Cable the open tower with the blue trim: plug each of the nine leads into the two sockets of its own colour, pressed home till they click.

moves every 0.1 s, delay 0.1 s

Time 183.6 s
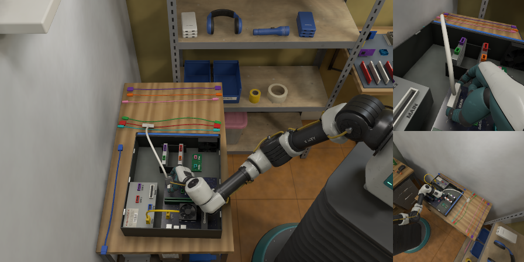C554 R476794407449586503501498600029t515516624i515576625m506545562r490543556l478542551e572741413

R504516499500500497500
R504518499
R504518499
R504517499
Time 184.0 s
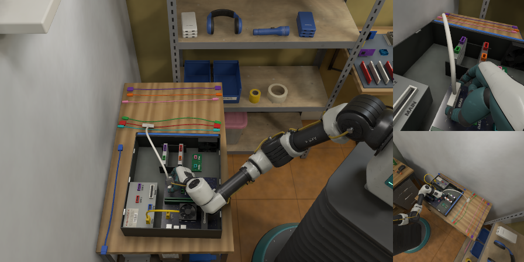C554 R477795407449586502500497600029t518517624i515577625m506545562r490543556l478542551e573742412

R503515499
hold
hold
R503509499
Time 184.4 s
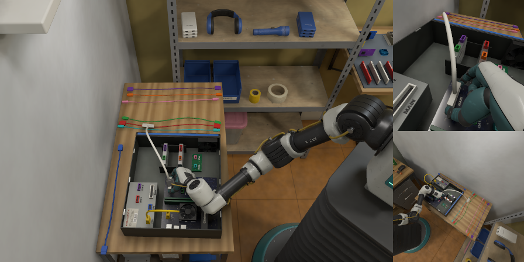C554 R477796407449586502500497600029t519517624i514577625m506545562r490543556l478542551e573742412

R503505499
R503502500
R503500499t500530492i504469492
R503500499t500511499i501489499
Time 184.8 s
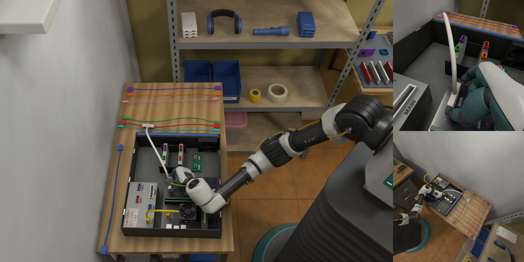C554 R477796407451587502500498600029t518517624i514577625m506545562r490543556l478542551e573742413

R503500499t501499500i500501500
Rt501497500i500503500
Rt501496500i500505500
Rt498492500i500507500m500499505r500499504l501499504
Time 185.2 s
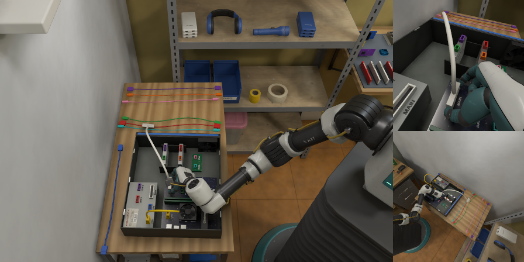C554 R477796407451587502501498600033t519514624i515580625m506545562r490543556l478542551e573742413

Rt497495500i500504500m500499506r500499503l500499503
Rt497498500i500501500m500500507r500498506l501498506
Rm500500506r500499504l500500503
R501495500t499501500m500500505l500500503
